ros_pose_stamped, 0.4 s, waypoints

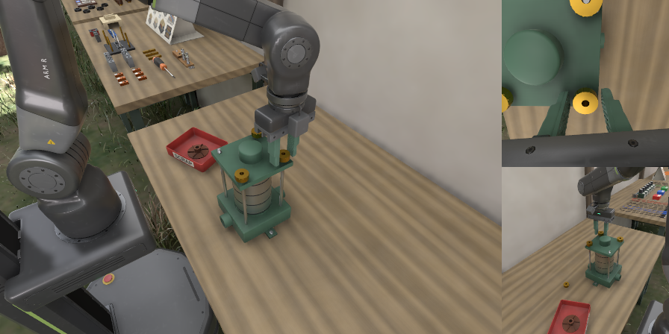R 473 -225 214, 0 0 -100, 99 11 0, 37. Camera 206 -574 604, 34 63 -70, 86 -51 -4
pose: {position: {x: 0.4727, y: -0.2249, z: 0.2141}, orientation: {x: -0.667, y: -0.745, z: 0.000, w: 0.002}}
gripper: {position: 0.0366}

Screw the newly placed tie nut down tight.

pose: {position: {x: 0.4724, y: -0.2254, z: 0.2141}, orientation: {x: -0.303, y: -0.953, z: 0.000, w: 0.000}}
gripper: {position: 0.0000}
